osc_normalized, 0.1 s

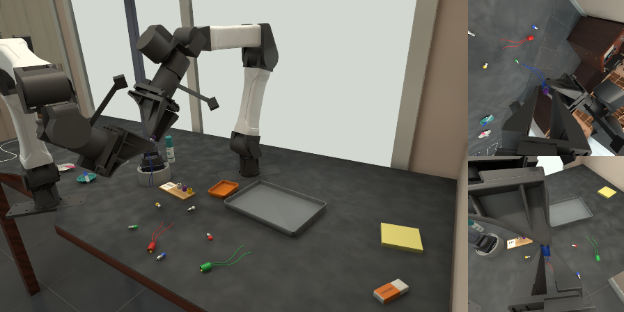R 279 8 218, -29 73 -61, 90 43 9, 13. L 269 26 234, 38 -57 -73, 62 -43 66, 27. Camera 947 42 444, -90 21 -38, 25 97 -5

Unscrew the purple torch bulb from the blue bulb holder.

[0.000, 0.000, 0.000, 0.000, 0.000, 0.000, 0.92, -0.005, 0.012, -0.003, 0.098, -0.150, -0.191, 0.29]
